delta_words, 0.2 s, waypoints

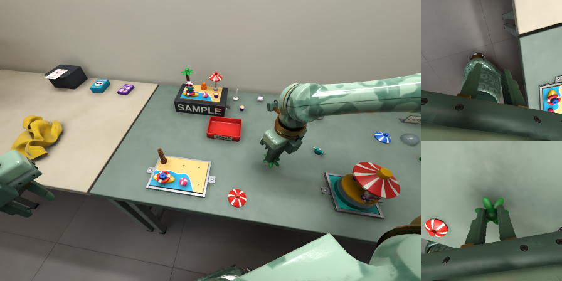R 193 430 294, -1 100 1, 88 1 47, 19. L -379 363 127, 1 100 -1, 62 0 79, 33. Base. Head -20 50. Camera 496, 0 77 64, 100 0 0

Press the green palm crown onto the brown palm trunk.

R left 38 up 31 away 2 cw 2 close 18 L down 1 B500500500
